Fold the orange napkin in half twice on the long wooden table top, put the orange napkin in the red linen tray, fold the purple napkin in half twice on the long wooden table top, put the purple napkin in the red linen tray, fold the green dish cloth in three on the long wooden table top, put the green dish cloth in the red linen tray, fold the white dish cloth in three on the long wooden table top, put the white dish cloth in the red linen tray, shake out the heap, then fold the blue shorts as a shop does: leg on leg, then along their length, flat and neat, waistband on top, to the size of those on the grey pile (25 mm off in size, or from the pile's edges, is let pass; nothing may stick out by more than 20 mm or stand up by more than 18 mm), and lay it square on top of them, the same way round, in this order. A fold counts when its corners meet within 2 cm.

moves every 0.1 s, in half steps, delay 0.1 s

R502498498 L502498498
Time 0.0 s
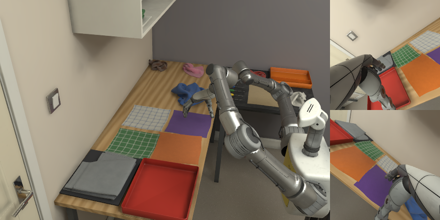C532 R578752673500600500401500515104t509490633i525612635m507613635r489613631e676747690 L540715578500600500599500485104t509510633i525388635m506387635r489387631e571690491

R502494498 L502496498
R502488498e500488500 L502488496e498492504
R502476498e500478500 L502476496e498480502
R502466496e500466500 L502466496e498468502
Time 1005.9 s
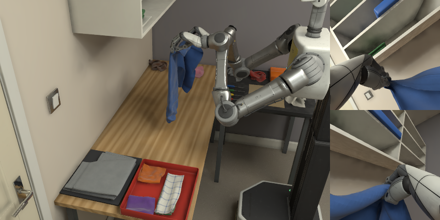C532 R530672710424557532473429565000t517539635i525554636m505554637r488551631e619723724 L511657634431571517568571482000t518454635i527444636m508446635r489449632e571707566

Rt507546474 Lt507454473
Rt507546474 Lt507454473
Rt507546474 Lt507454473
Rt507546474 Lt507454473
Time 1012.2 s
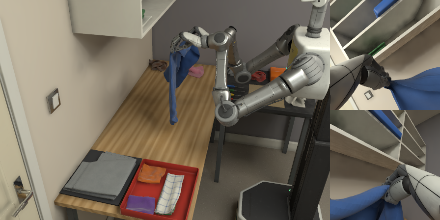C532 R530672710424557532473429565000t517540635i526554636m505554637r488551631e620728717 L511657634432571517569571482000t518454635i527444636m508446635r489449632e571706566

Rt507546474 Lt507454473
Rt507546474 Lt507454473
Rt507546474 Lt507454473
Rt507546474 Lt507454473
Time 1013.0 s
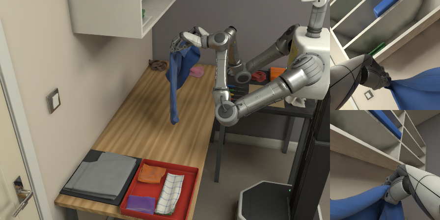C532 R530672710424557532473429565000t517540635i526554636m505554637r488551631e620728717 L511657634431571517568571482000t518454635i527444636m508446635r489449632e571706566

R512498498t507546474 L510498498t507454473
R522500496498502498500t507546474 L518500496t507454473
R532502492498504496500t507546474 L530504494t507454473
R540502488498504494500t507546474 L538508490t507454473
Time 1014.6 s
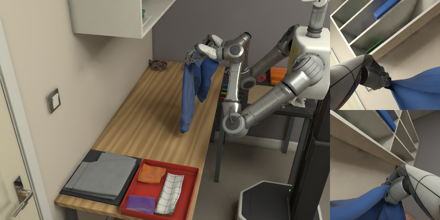C532 R553685704440570538472437572000t517540635i526554636m505554637r488551631e626735709 L529672630432571517569570482000t518454635i527444636m508446635r489449632e582720560

R500532500t507546474 L498534502500500498500t507454473
R498536502t507546474 L496536502498500498500t507454473
R496540504t507546474 L496538502498500498500t507454473
R496540502t507546474 L494536502t507454473
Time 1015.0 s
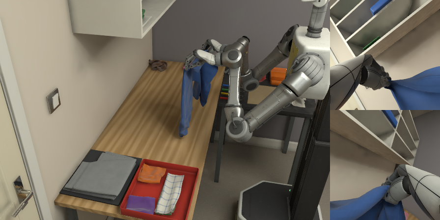C532 R552693704440570538473437573000t517540635i526554636m505554637r488551631e632739710 L528680630433573516570569482000t518454635i527444636m508446635r489449632e586725558

R496538502t507546474 L494534502500500498500t507454473e518514484
R494536502500500498500t507546474 L494530502t507454473
R492534504t507546474 L490528502500500496500t507454473
R490530504498500496500t507546474 L488528502t507454473
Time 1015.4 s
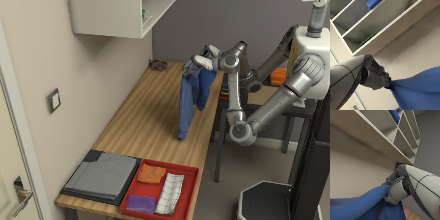C532 R550701705441571539472437573000t517540635i526554636m505554637r488551631e637742710 L526687630435574516572567482000t518454635i527444636m508446635r489449632e590728556

R486530504498500494500t507546474 L486528504498500498500t507454473
R484530504498500494500t507546474 L484526506498500498500t507454473
R480528506498502496500t507546474 L482526506500500496500t507455473
R478526506498502496500t507546474 L480526506t507455473
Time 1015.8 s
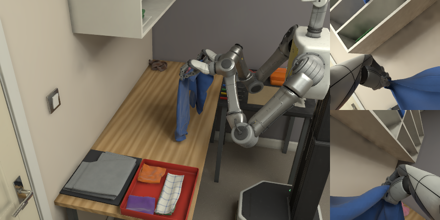C532 R546708706444574538470439574000t517540635i526554636m505554637r488551631e638742710 L522694632437576516573565481000t518454635i527444636m508446635r489449632e592729555

R476524506498500496500t507546474 L476524506500500498500t507454473
R474524508500500494500t507546474 L474522506498502496500t507454473
R472524508500500494500t507546474 L474522506t507454473
R472524508498500496500t507546474 L472522506500500498500t507455473e494496500
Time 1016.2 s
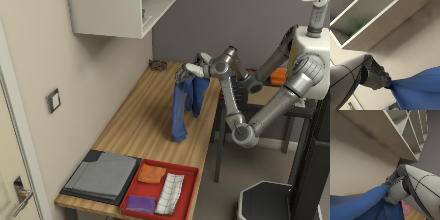C532 R540714707447576538468441574000t517540635i526554636m505554637r488551631e637742710 L516699633439577515575563480000t518454635i527444636m508446635r489449632e592730555

R472520508498500496500t507546474 L474520508500500498500t507455473
R472516508498500496500t507546474 L474516506500500498500t507455473
R478512506t507546474 L480510506500500498500t507454473
R486508504500500498500t507546474 L486506504t507454473
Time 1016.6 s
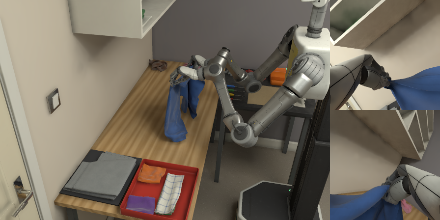C532 R534719709450578537467443575000t517540635i526554636m505554637r488551631e634741709 L510704634440579515576562480000t518454635i527444636m508446635r489449632e591729556

R494504502t507546474 L494502502t507454473
Rt507546474 Lt507455473
Rt507546474 Lt507455473
Rt507546474 Lt507454473
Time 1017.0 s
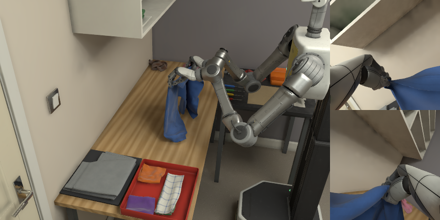C532 R532719709450578537466443575000t517540635i526554636m505554637r488551631e634740709 L509704635440579515576562480000t518454635i527444636m508446635r489449632e591729556

Rt507546474 Lt507454473
Rt507546474 Lt507454473
Rt507546474 Lt507454473
Rt507546474 Lt507454473
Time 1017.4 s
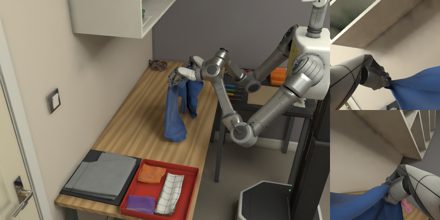C532 R532719709450578537466443575000t517540635i526554636m505554637r488551631e634740709 L508704635440579515576562480000t518454635i527444636m508446635r489449632e591729556

Rt507546474 Lt507454473
Rt507546474 Lt507454473
Rt507546474 Lt507454473
Rt507546474 Lt507454473
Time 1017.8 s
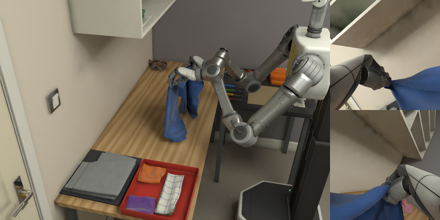C532 R532719709450578537466443575000t517540635i526554636m505554637r488551631e634740709 L509704635440579515576562480000t518454635i527444636m508446635r489449632e591729556

Rt507546474 Lt507454473
Rt507546474 Lt507454473
Rt507546474 Lt507454473
Rt507546474 Lt507454473
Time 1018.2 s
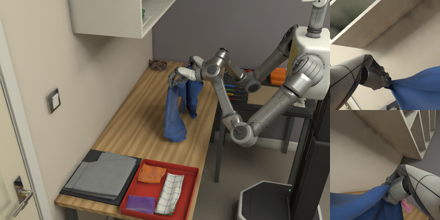C532 R532719709450578537466443575000t517540635i526554636m505554637r488551631e634740709 L509704635440579515576562480000t518454635i527444636m508446635r489449632e591729556

Rt507546474 Lt507454473
Rt507546474 Lt507454473
Rt507546474 Lt507454473
Rt507546474 Lt507454473
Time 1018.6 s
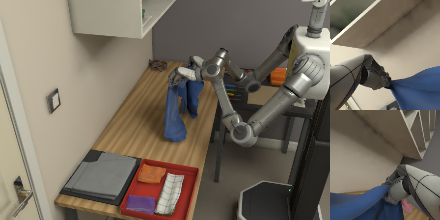C532 R532719709450578537466443575000t517540635i526554636m505554637r488551631e634740709 L509704635440579515576562480000t518454635i527444636m508446635r489449632e591729556

Rt507546474 Lt507454473
Rt507546474 Lt507454473
Rt507546474 Lt507454473
Rt507546474 Lt507454473
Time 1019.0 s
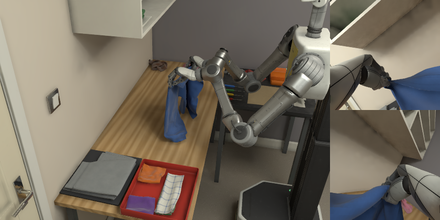C532 R532719709450578537466443575000t517540635i526554636m505554637r488551631e634740709 L509704635440579515576562480000t518454635i527444636m508446635r489449632e591729556

Rt507546474 Lt507454473
Rt507546474 Lt507454473
Rt507546474 Lt507454473
Rt507546474 Lt507454473
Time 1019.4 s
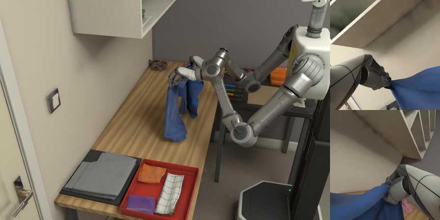C532 R532719709450578537466443575000t517540635i526554636m505554637r488551631e634740709 L509704635440579515576562480000t518454635i527444636m508446635r489449632e591729556

Rt507546474 Lt507454473
Rt507546474 Lt507454473
Rt507546474 Lt507454473
Rt507546474 Lt507454473
Rt507546474 Lt507454473
Rt507546474 Lt507454473
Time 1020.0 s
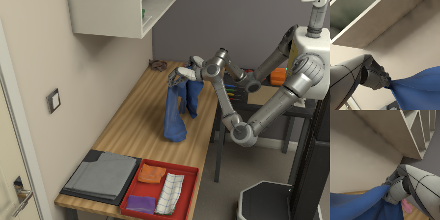C532 R532719709450578537466443575000t517540635i526554636m505554637r488551631e634740709 L509704635440579515576562480000t518454635i527444636m508446635r489449632e591729556

Rt507546474 Lt507454473
Rt507546474 Lt507454473
Rt507546474 Lt507454473
Rt507546474 Lt507454473
Rt507546474 Lt507454473
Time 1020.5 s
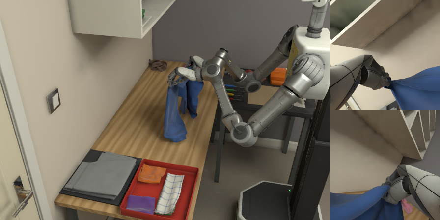C532 R532719709450578537466443575000t517540635i526554636m505554637r488551631e634740709 L509704635440579515576562480000t518454635i527444636m508446635r489449632e591729556

Rt507546474 Lt507454473
Rt507546474 Lt507454473
Rt507546474 Lt507454473
Rt507546474 Lt507454473
Rt507546474 Lt507454473
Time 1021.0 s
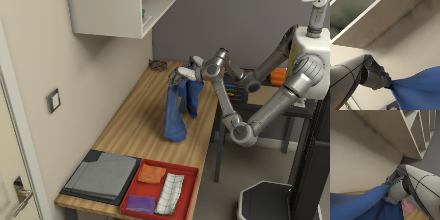C532 R532719709450578537466443575000t517540635i526554636m505554637r488551631e634740709 L509704635440579515576562480000t518454635i527444636m508446635r489449632e591729556

Rt507546474 Lt507454473
Rt507546474 Lt507454473
Rt507546474 Lt507454473
Rt507546474 Lt507454473
Rt507546474 Lt507454473
Rt507546474 Lt507454473
Rt507546474 Lt507454473
Rt507546474 Lt507454473
Rt507546474 Lt507454473
Rt507546474 Lt507454473
R502500502t507546474 L504502500t507454473
R502510502t507546474e494506506 L504510500t507454473e496510500
R504522500t507546474e494520506 L502522500t507454473e496522500
R502534500t507546474e494534502 L502534500t507454473e496534502
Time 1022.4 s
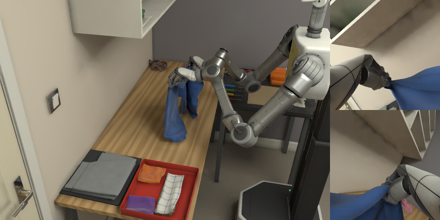C532 R533721709450578537466443575000t517540635i526554636m505554637r488551631e634743710 L509706635440579515576562480000t518454635i527444636m508446635r489449632e591732556

R502544500t507546474e498540498 L502544500t507454473e500542502
R502554500t507546474e502546498 L504552500t507454473e504548500
R504546500t507546474e500544498 L504546500t507454473e502544502
R504540500t507546474e496540500 L504542500t507454473e498542502
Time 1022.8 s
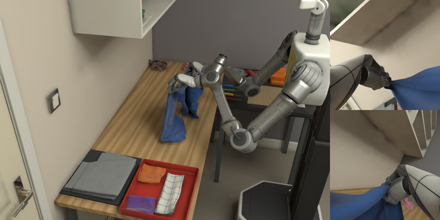C532 R532732709450578537466443575000t517540635i526554636m505554637r488551631e635752710 L509717635440579515576562481000t518454635i527444636m508446635r489449632e592741556

R504538500t507546474e494540500 L502538500t507454473e496540502
R502544500t507546474e496542498 L502542500t507454473e498544502
R502544500t507546474e498542498 L502544500t507454473e500544502
R502538500t507546474e496540500 L502540500t507454473e498540502
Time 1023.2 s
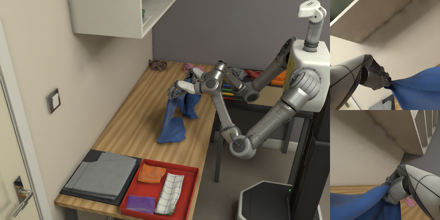C532 R532741709450578537466443575000t517540635i526554636m505554637r488551631e634762710 L509726635440579515576562480000t518454635i527444636m508446635r489449632e592751556

R504536500t507546474e496540500 L504538500t507454473e496540502
R504542502t507546474e498542500 L504540500t507454473e498542502
R502542502t507546474e498542498 L502542500t507454473e498542502
R502538500t507546474e496540498 L502538500t507454473e496540502
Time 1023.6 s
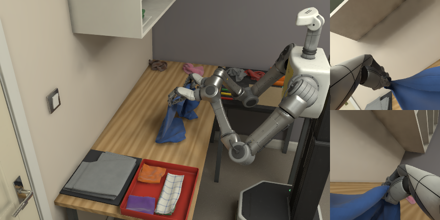C532 R533750709450578537466443575000t517540635i526554636m505554637r488551631e635771710 L509735635440579515576562480000t518454635i527444636m508446635r489449632e592760556

R502540500t507546474e496540500 L502538500t507454473e498540502
R504540500500500498500t507546474e498540500 L504540500t507454473e498542502
R504540500t507546474e496540500 L504540500t507454473e498542502
R502534500t507546474e494540500 L502534500t507454473e494540502
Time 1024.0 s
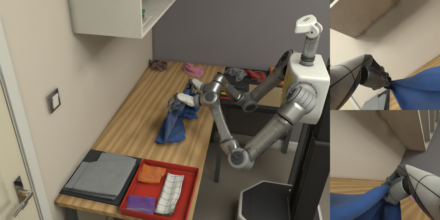C532 R533759709451579537466443575000t517540635i526554636m505554637r488551631e634780710 L509744635440579515576562480000t518454635i527444636m508446635r489449632e592769556

R502526500t507546474e492536500 L502524500t507454473e490534504
R502514500t507546474e494522500 L502514500t507454473e494522502
Rt507546474 Lt507454473
Rt507546474 Lt507454473
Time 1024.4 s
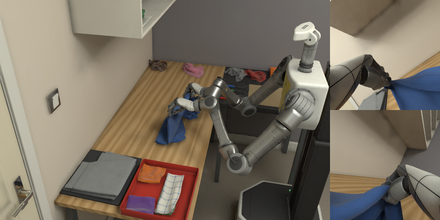C532 R532764709451579537466443575000t517540635i526554636m505554637r488551631e633785710 L508749635440579515576562480000t518454635i527444636m508446635r489449632e591774556

Rt507546474 Lt507454473
Rt507546474 Lt507454473
Rt507546474 Lt507454473
Rt507546474 Lt507454473
Rt507546474 Lt507454473
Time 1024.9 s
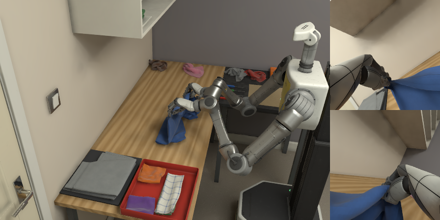C532 R533764709451579537466443575000t517540635i526554636m505554637r488551631e633785710 L509749635440579515576562480000t518454635i527444636m508446635r489449632e591774556

R498500502t507546474 L498500502500500498500t507454473
R492502502498500498500t507546474 L490500504t507454473
R482504504498498496500t507546474 L480502506498500496500t507454473
R474506506498498496500t507546474 L472506508498500496500t507454473
R468510510496498494500t507546475 L466508508498500494500t507454473
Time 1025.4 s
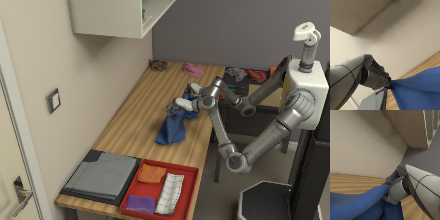C532 R530765710452580536464445575000t517540635i526554636m505554637r488551631e631783710 L505750636442580514578560480000t518454635i527444636m508446635r489449632e589772558

R466510510496498492500t507546475 L462510510500500494500t507454473
R464510510496498492500t507546474 L460510510500500494500t507454473
R464512510496498494500t507546474 L460512510498500494500t507454473
R462512508496496494500t507546474 L460512512498500494500t507454473e478480516
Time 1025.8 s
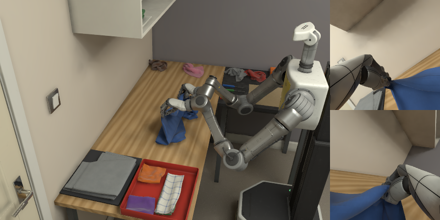C532 R522768712456584533460449576000t517540635i526554636m505554637r488551631e626780709 L497753638446583514580556480000t518454635i527444636m508446635r489449632e585769562

R464514508496496492500t507546475 L460514512498500494500t507454473e478480516
R464514508496498492500t507546475 L460514510498500494500t507454473e480480518
R466514510496498494500t507546475 L462516510500500494500t507454473e482482520
R466514510496496494500t507546474 L462516510500500494500t507454473
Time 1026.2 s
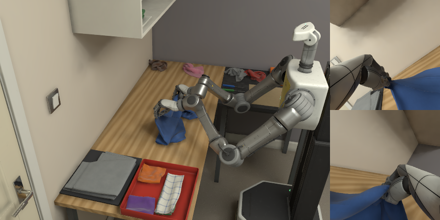C532 R513772713461587530456454577000t517540635i526554636m505554637r488551631e621776709 L488757640450586512583551479000t518454635i527444636m508446635r489449632e581765565

R466516510496496494500t507546474 L464516510498500494500t507454473
R464514510496498494500t507546475 L464516510498500494500t507454473
R466516508496498494500t507546475 L464518510498500494500t507454473
R466516508498496494500t507546475 L464518510500500494500t507454473
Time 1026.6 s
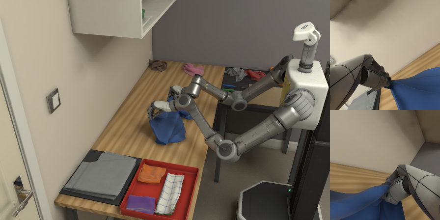C532 R506776716465590527453458578000t517540635i526554636m505554637r488551631e616771708 L479761642455588511586547478000t518454635i527444636m508446635r489449632e577761570

R468518510498496494500t507546475 L466520510500500494500t507454473
R468518510496496494500t507546475 L466520510498500494500t507454473
R468518510496496496500t507546475 L466522510498500494500t507454473
R470520510496496496500t507546475 L468522510498500494500t507454473
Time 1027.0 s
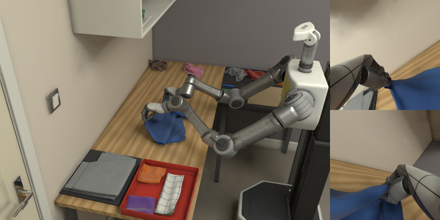C532 R498780717469592524449463577000t517540635i526554636m505554637r488551631e611766708 L471766645459591510588542478000t518454635i527444636m508446635r489449632e574757575

R470520510498496496500t507546475 L468524510500500496500t507454473
R470522510498496494500t507546475 L468526508500500496500t507454473
R468522510496496494500t507546475 L468526508498500494500t507454473
R472520508496498496500t507546475 L470526508498500494500t507454473
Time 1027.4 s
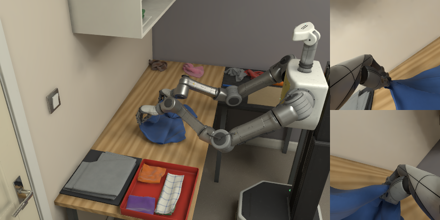C532 R491786719473594521445467577000t517540635i526554636m505554637r488551631e606760707 L464772647463593509590538477000t518454635i527444636m508446635r489449632e572753582

R476518508498498496500t507546475 L474522508500500496500t507454473
R480514508498498498500t507546475 L482520506500500496500t507454473
R486510506498498498500t507546475 L486512506t507454473
R494506502t507546475 L492508502t507454473
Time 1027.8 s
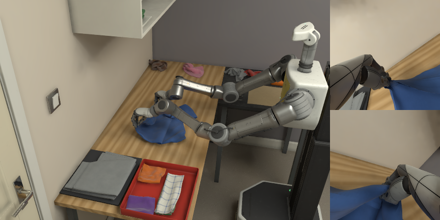C532 R485790721475595519443470577000t517540635i526554636m505554637r488551631e602754706 L459778648467594509591534477000t518454635i527444636m508446635r489449632e570749587

Rt507546475 Lt507454473
Rt507546475 Lt507454473
Rt507546475 Lt507454473
Rt507546475 Lt507454473
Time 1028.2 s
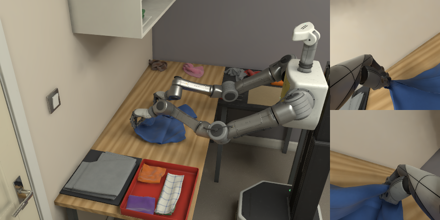C532 R485791721476595519443470576000t517540635i526554636m505554637r488551631e601754706 L458779649467594509591534477000t518454635i527444636m508446635r489449632e570749588

Rt507546475 Lt507454473
R502498502t507546475 Lt507454473
Rt507546475 Lt507454473
Rt507546475 Lt507454473
R504496502t507546475 Lt507454473
Rt507546475 Lt507454473
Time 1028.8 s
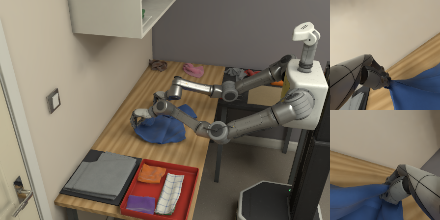C532 R485791721476595519443470576000t517540635i526554636m505554637r488551631e601754706 L458779649467594509591534477000t518454635i527444636m508446635r489449632e570749588

Rt507546475 Lt507454473
Rt507546475 Lt507454473
Rt507546475 Lt507454473
Rt507546475 Lt507454473
Rt507546475 Lt507454473
Rt507546475 Lt507454473
Rt507546475 Lt507454473
Rt507546475 Lt507454473
Rt507546475 Lt507454473
Rt507546475 Lt507454473
Rt507546475 Lt507454473
Rt506546475 Lt507454473
R502498500t504536483i495482491m500492494r500506501 Lt507454473
R500498500t500510495i499504499m501511500r500513501 Lt507454473
R498498500t497486499i501522500m501524499r500525502 Lt507454473
R498496502t496478499i500523500r500525500 Lt507454473
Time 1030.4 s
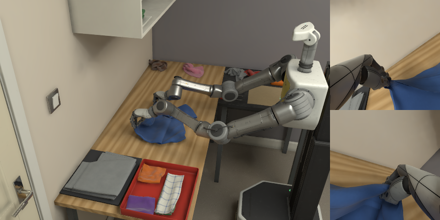C532 R484791722476595519443470576001t517542634i525559636m506560636r488560632e601753706 L458779649467594509591534477000t518454635i527444636m508446635r489449632e570749588

R498496502t496474501i499524499m500517499r500516499 Lt507454473
Rt498488500i499510499r500508499 Lt507454473
R500498500t500498501m500504500 Lt507454473
R498496500t500502500i500499500 Lt507454473
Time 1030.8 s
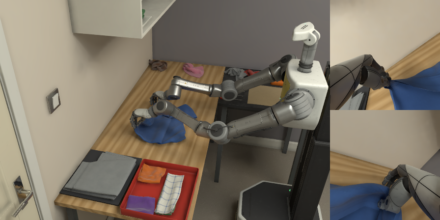C532 R483791722476595519443470576047t513518634i524583635m506581635r488581631e600752705 L458779649467594509591534477000t518454635i527444636m508446635r489449632e570749588

R498496500 Lt507454473
R500498500 Lt507454473
R500498502 Lt507454473
R498496502 Lt507454473
